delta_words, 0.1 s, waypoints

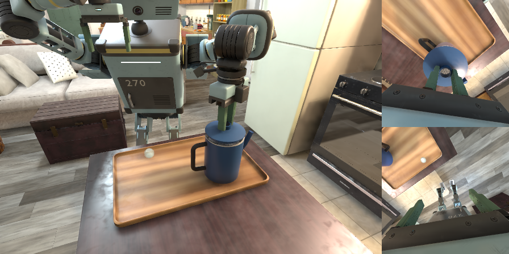R -263 111 680, 0 100 0, -100 0 1, 110. L 96 274 471, 0 100 0, 65 0 76, 29. Base. Camera 1358, 0 52 85, 100 0 0

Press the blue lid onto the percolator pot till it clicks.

R right 0 L down 8 away 1 tipaway 0 close 29 B500500500
